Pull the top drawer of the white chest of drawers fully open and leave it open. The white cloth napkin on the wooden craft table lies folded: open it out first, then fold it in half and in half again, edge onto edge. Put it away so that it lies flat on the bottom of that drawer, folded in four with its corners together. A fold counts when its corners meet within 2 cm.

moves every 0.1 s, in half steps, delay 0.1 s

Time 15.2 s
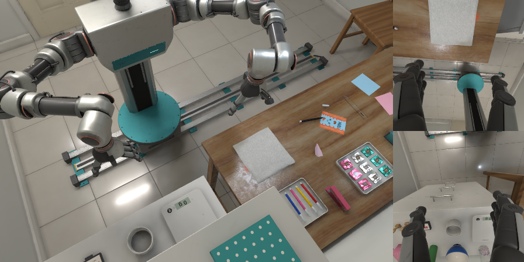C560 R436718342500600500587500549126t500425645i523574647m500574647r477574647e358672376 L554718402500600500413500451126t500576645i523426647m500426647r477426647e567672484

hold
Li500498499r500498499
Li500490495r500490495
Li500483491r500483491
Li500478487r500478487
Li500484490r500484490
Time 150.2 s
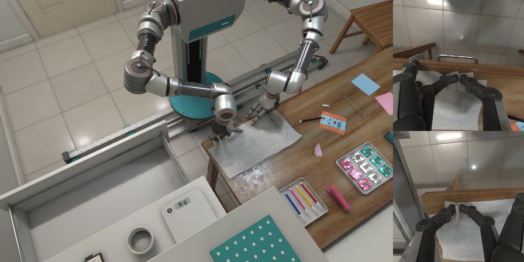C560 R530774396497600498587503549001t500488645i523602629m500506646r477603629e451696418 L586775430502600501587498549000t500510641i523420644m500494641r477417643e625686495

Rt500506498m500491496
Rt500520490i500497502m500472482r500497502
Rt500532479i500494505m500457464r500494505 Li500501500
Rt500535476i500494505m500454458r500493505
Ri500494505r500494505
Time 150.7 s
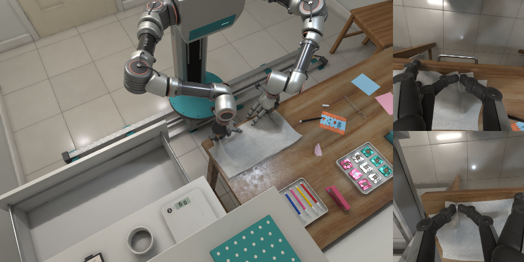C560 R530774396498600498587503549000t500488644i523600632m500505646r477600632e451696418 L586775430502600501587498549000t500510641i523422645m500494641r477418643e625686495

Ri500494505m500454459r500494505
Ri500493505r500493504
Rt500534477i500493505r500493505
Rr500494504
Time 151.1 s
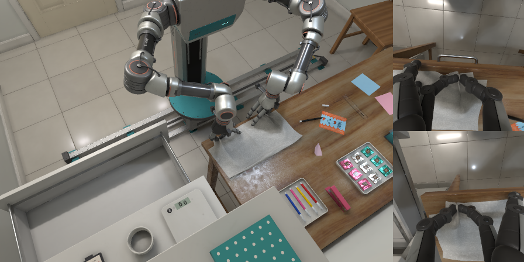C560 R530774396498600498587503549000t500489644i523593637m500505645r477593637e451696418 L586775430502600500587498549000t500510641i523422645m500494641r477418643e625686495

Ri500495503r500493504
Rr500495503
hold
Ri500497501r500497502
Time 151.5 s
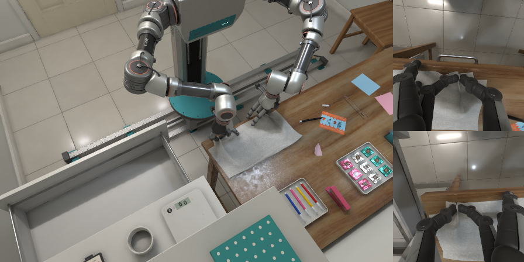C560 R530774396497600498587503549000t500489644i523586641m500505645r477585642e451696418 L586775430502600500587498549000t500510641i523422645m500494641r477418643e625686495

Ri500497501r500497501
Ri500497502r500498501
Ri500496502
Ri500496502r500498501
Ri500498500
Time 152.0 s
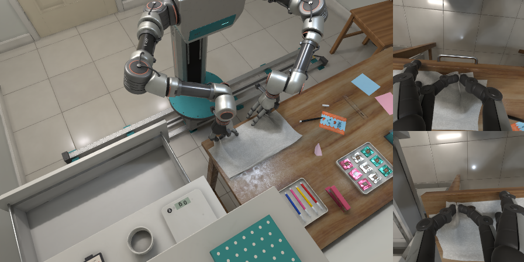C560 R530774396497600498587503549000t500489644i523583643m500505645r477582643e451696418 L586775430502600500587498549000t500510641i523422645m500494641r477418643e625686495

Ri500499500
Ri500498501
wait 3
Rr500498501
hold
hold
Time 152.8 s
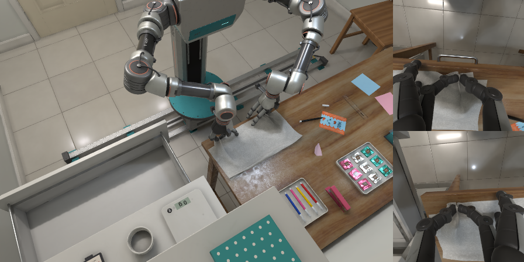C560 R530774396498600498587503549000t500489644i523578645m500504645r477581644e451696418 L586775430502600500587498549000t500510641i523422645m500494641r477418643e625686495

hold
Rm500455460
hold
hold
hold
hold
Rm500456461
hold
hold
hold
hold
hold
hold
hold
hold
hold
Rm500456462
hold
Rm500455461
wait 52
L500504498
R500500498 L500494498
R503488497e504486501 L503482497
R505472495 L504470493
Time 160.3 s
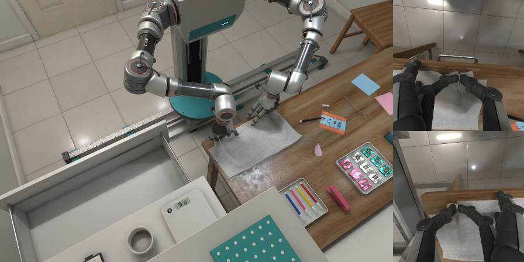C560 R530774396498600498587503549000t500489644i523578645m500504645r477581644e451696418 L586774430502600501587498549000t500510641i523422645m500494641r477419644e625686495

R505460495 L502462492r500502501
R505464495 L501464494
R503470495 L501470494r500501500
R503484497 L503484497
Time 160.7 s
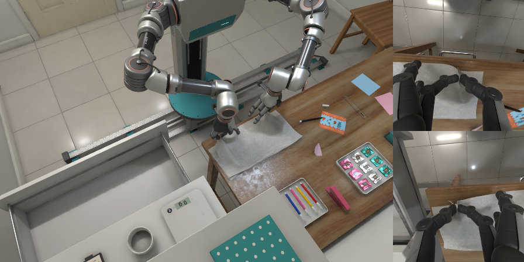C560 R532767395497600498587503549000t500489644i523578645m500504645r477580645e452692418 L587767428503600501587497549000t500510641i523422645m500494641r477421645e624683496

hold
R500500500 L500500500
hold
hold
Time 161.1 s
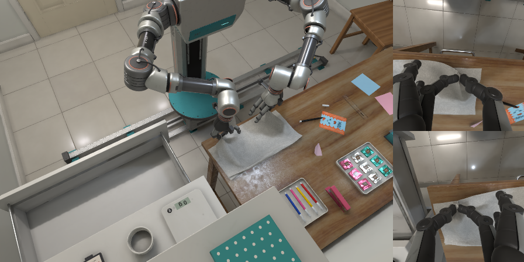C560 R532765394497600499587503549000t500489644i523578645m500504645r477580645e452692418 L587765428503600501587497549000t500510641i523422645m500494641r477422645e624681496

hold
hold
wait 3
R507490489499500498500 L507490489498500500500
R514478477497500497500 L514478479494500501500
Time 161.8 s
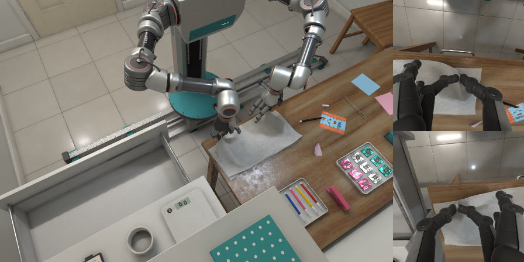C560 R532765394497600499587503549000t500489644i523578645m500504645r477580645e452692418 L587765428503600501587497549000t500510641i523422645m500494641r477422645e624681496

R521466466493500496500 L520466468490500500500
R525458459491500496500 L526458461488502499500e497482503
R528454453491500494500 L529454456488502499500e495482503
R528454451491500494500 L529454456486502499500
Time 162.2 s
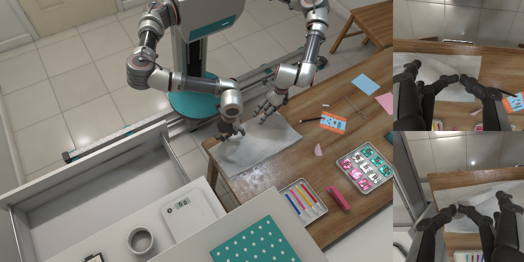C560 R536758387500600494587503549000t500489644i523578645m500504645r477580645e455689418 L592758421503600495587500549000t500510641i523422645m500494641r477422645e624679497

R528454451489500493500e526480502 L530454454486500499500
R528452451489500493500e528480503 L530452454486500499500
R528452451489500493500e528484503 L528452455486502499500
R528454451491500494500e532486504 L528452455486502499500
